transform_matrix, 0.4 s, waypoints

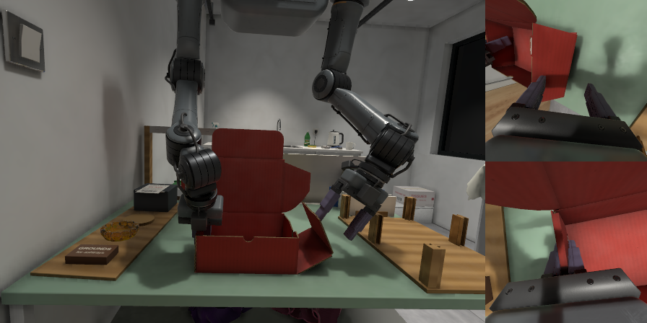R 240 -179 833, -44 0 -90, 3 100 -2, 14. L 290 128 894, -6 -50 -86, 2 86 -51, 76. Base. Camera 833 -132 1100, -99 7 -12, 7 100 4
right matrix: -0.896 0.032 -0.444 0.240 0.036 0.999 0.001 -0.179 0.443 -0.015 -0.896 0.833; gripper: 0.014
left matrix: -0.998 0.019 -0.058 0.290 0.046 0.862 -0.505 0.128 0.041 -0.506 -0.861 0.894; gripper: 0.076
base: 0.000 0.000 0.000

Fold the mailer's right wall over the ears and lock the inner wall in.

right matrix: -0.880 0.026 -0.474 0.237 0.032 0.999 -0.004 -0.180 0.474 -0.019 -0.880 0.828; gripper: 0.009
left matrix: -0.998 0.009 -0.059 0.291 0.045 0.764 -0.644 0.078 0.040 -0.645 -0.763 0.884; gripper: 0.080
